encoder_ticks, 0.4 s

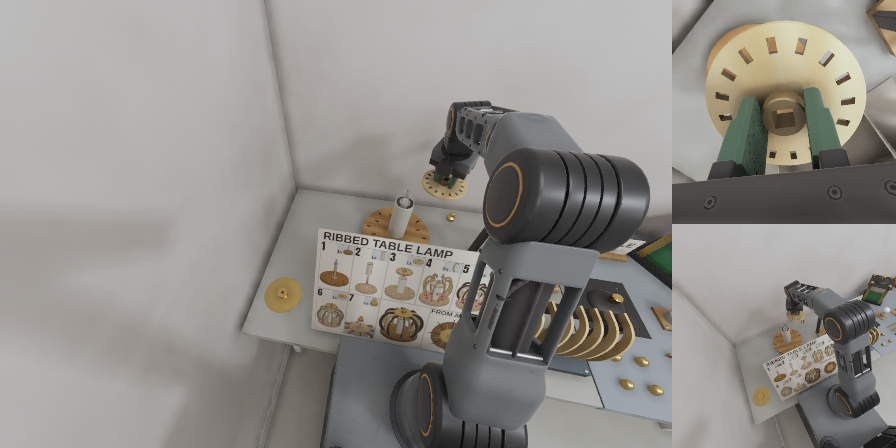R joints 1 25 88 -7 57 35, 579 -26 269, 17 -11 -98, -54 -84 0, 31. Torso joints 476. Base. Camera 14 179 737, 61 10 -79, 17 -99 0
2056,2327,3052,1965,2701,2450,31,476,0,0,2048

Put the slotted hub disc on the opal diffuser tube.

1967,2296,3085,2009,2687,2241,23,476,0,0,2048
